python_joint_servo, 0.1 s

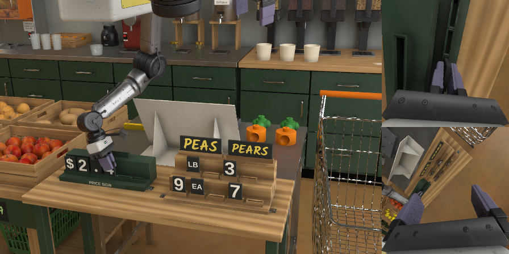R joints 79 34 -72 115 -90 89 31, 450 -69 620, -1 27 -96, 75 -63 -19, 94. L joints -6 15 -112 77 -31 -76 -57, -85 50 72, 35 0 -94, 0 -100 0, 11. Torso joints 723. Camera 666 -1267 741, -30 89 -34, 95 31 -3
right.servo_j([1.374, 0.599, -1.253, 2.013, -1.566, 1.555, 0.535])
right.gripper.move(0.094)
left.servo_j([-0.107, 0.256, -1.958, 1.339, -0.547, -1.331, -0.994])
left.gripper.move(0.011)
torso.move(0.723)

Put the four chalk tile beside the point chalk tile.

left.gripper.move(0.020)
